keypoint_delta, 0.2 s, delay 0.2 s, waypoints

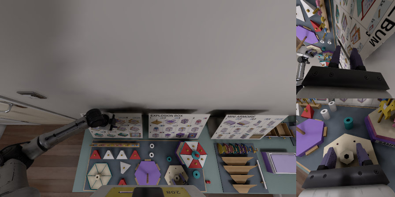R 210 944 -253, -44 46 77, 87 0 49, 56. L -216 714 103, 30 95 -3, 9 0 100, 28. Base. Head 0 69. Camera 994, 0 93 36, 100 0 0

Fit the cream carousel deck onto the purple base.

R499502499537502521468501481 L500501500 B500500500 E497500
